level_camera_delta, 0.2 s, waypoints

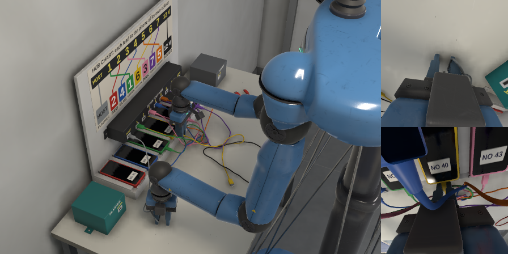R -27 1272 1406, 0 100 1, 44 0 90, 11. L -82 1311 1019, 0 100 0, -99 0 11, 26. Base. Camera 2106, 1 66 75, 100 -1 0

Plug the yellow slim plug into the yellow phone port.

R502500499500500499512 L501500500 B500500500
